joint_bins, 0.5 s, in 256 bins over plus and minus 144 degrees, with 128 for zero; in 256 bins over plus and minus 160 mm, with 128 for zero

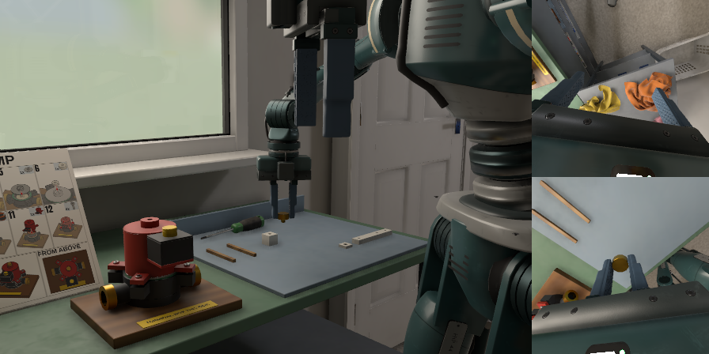R joints 17 82 -52 128 61 -68 -40, 276 -340 126, 0 1 -100, -100 4 0, 25. L joints 103 72 -90 127 100 -97 56, 345 282 365, 0 0 -100, 0 100 0, 110. Torso joints 491. Base. Camera 451 739 393, -12 -98 -17, -99 13 0

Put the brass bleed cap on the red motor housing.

144 110 127 118 131 110 102 46 128 128 128 128 128 128 128 255 127 128 128 128
